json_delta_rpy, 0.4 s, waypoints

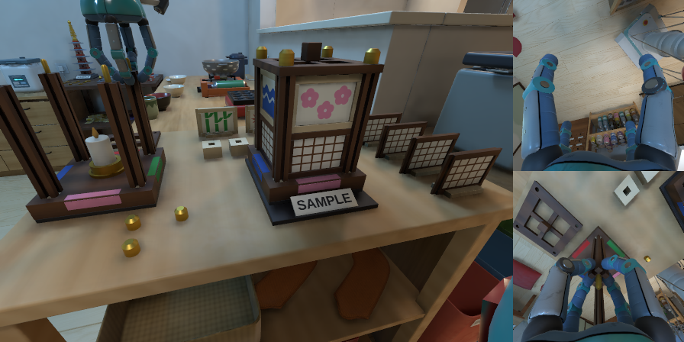R 594 -169 174, -1 1 -100, -89 46 1, 16, tips 0 -15 123, 15 0 123, 0 15 123, -15 0 123. L 337 381 333, 0 0 -100, 0 -100 0, 126, tips 0 73 123, 73 0 123, 0 -73 123, -73 0 123. Base. Head -41 30. Camera 146 -59 228, 66 -57 -50, -65 -76 0

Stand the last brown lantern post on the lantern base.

{"right": {"position": {"x": -1.6, "y": -1.6, "z": 45.3}, "rotation": {"roll": 0.3, "pitch": -0.2, "yaw": -3.0}, "grip": 0.23, "thumb": {"thumb_x": 0.0, "thumb_y": -5.8, "thumb_z": 0.2}, "index": {"index_x": 6.6, "index_y": 0.0, "index_z": -1.0}, "middle": {"middle_x": 0.0, "middle_y": 6.9, "middle_z": -1.1}, "ring": {"ring_x": -6.8, "ring_y": 0.0, "ring_z": -1.1}}, "left": {"position": {"x": 0.5, "y": -0.1, "z": -0.3}}}
